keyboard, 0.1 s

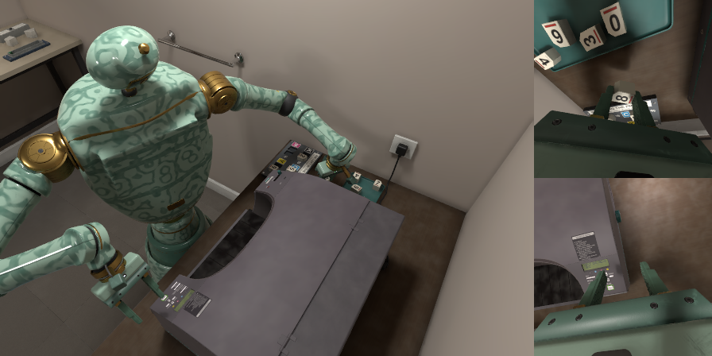R -292 771 305, 44 85 -29, -55 0 -83, 60. L 208 953 859, -12 96 26, -92 -1 -40, 33. Base. Camera 1041, -1 74 67, 100 2 0

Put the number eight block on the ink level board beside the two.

L> a6 r1 w23 e6 x33
